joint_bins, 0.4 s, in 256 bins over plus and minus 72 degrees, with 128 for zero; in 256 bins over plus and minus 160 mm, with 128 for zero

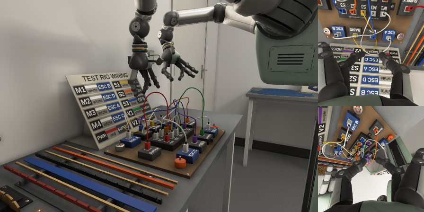R joints 116 28 -116 91 -70 52 -69, 489 -101 241, -40 32 -86, -71 -70 8, 21, tips 0 -20 145, 23 101 130, 0 19 147, -23 101 131. L joints 119 26 -117 103 -69 21 75, 535 121 203, 3 -3 -100, 1 100 -3, 33, tips 0 29 145, 23 -98 133, 0 -22 147, -23 -102 129. Torso joints 722. Base. Camera 73 780 317, 49 -85 -21, -87 -50 0

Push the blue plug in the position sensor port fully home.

128 135 132 130 128 125 139 42 128 128 128 128 128 128 128 128 128 128 128 128 119 128 126 128 133 119 129 50 128 127 128 128 127 128 128 129 128 128 127 128 128 128 128 128
